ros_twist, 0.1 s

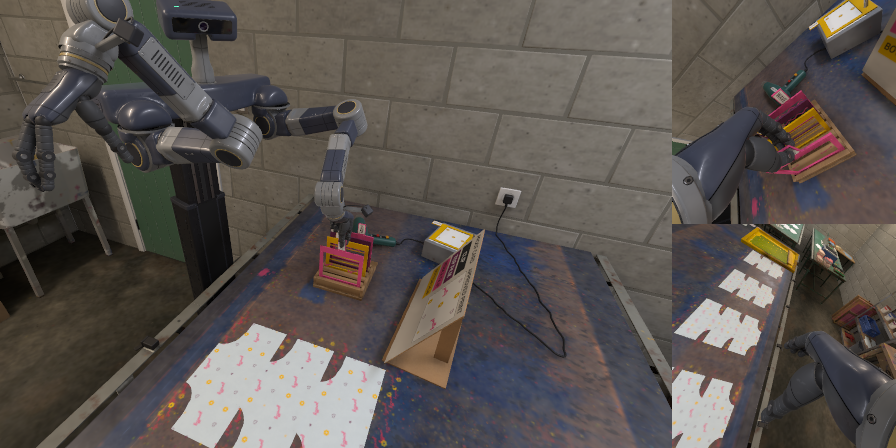R 388 -442 588, 14 6 -99, 12 -99 -5, 96, tips 15 -12 123, 21 106 124, 4 106 125, -13 107 122, -28 104 102. L 471 135 202, 1 -3 -100, 29 -95 3, 1, tips 15 -37 125, 24 -54 126, 6 -54 126, -10 -40 66, -22 -39 60. Base. Camera 971 -594 790, -51 69 -51, 79 61 5

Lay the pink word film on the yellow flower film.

right_twist: {linear: {x: 0.000, y: 0.000, z: 0.000}, angular: {x: 0.00, y: 0.00, z: 0.00}}
right_gripper: {position: 0.096}
right_thumb: {thumb_x: 0.000, thumb_y: 0.000, thumb_z: 0.000}
right_index: {index_x: 0.000, index_y: 0.000, index_z: 0.000}
right_middle: {middle_x: 0.000, middle_y: 0.000, middle_z: 0.000}
right_ring: {ring_x: 0.000, ring_y: 0.000, ring_z: 0.000}
right_little: {little_x: 0.000, little_y: 0.000, little_z: 0.000}
left_twist: {linear: {x: 0.000, y: 0.000, z: 0.000}, angular: {x: 0.00, y: 0.00, z: 0.00}}
left_gripper: {position: 0.000}
left_thumb: {thumb_x: 0.020, thumb_y: -0.156, thumb_z: -0.086}
left_index: {index_x: -0.020, index_y: 0.072, index_z: -0.038}
left_middle: {middle_x: -0.009, middle_y: 0.072, middle_z: -0.043}
left_ring: {ring_x: 0.000, ring_y: 0.000, ring_z: -0.021}
left_little: {little_x: 0.008, little_y: 0.000, little_z: -0.020}
cmd_vel: {linear: {x: 0.000, y: 0.000}, angular: {z: 0.00}}
